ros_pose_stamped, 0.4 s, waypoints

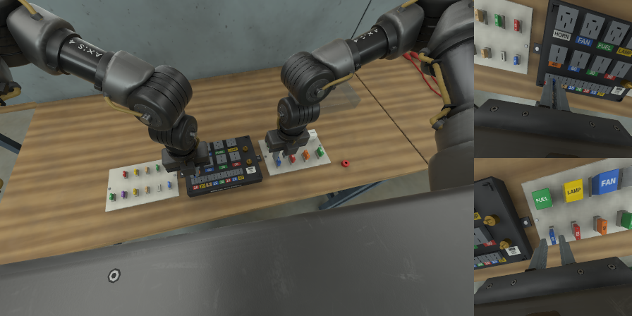R 392 -198 67, 0 0 -100, 7 -100 0, 23. L 364 79 89, -1 1 -100, 6 -100 -1, 4. Base. Camera 115 -10 603, 47 -8 -88, -16 -99 0
right_pose: {position: {x: 0.3918, y: -0.1984, z: 0.0666}, orientation: {x: 0.999, y: 0.034, z: -0.002, w: 0.002}}
right_gripper: {position: 0.0228}
left_pose: {position: {x: 0.3641, y: 0.0788, z: 0.0891}, orientation: {x: -0.999, y: -0.032, z: 0.002, w: 0.005}}
left_gripper: {position: 0.0041}
base: {forward: 0.0000, left: 0.0000, turn_left: 0.000}

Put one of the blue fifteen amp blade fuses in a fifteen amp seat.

right_pose: {position: {x: 0.3917, y: -0.1984, z: 0.0673}, orientation: {x: 0.999, y: 0.034, z: -0.002, w: 0.002}}
left_pose: {position: {x: 0.3625, y: 0.0243, z: 0.0740}, orientation: {x: -0.999, y: -0.032, z: 0.002, w: 0.002}}
left_gripper: {position: 0.0000}
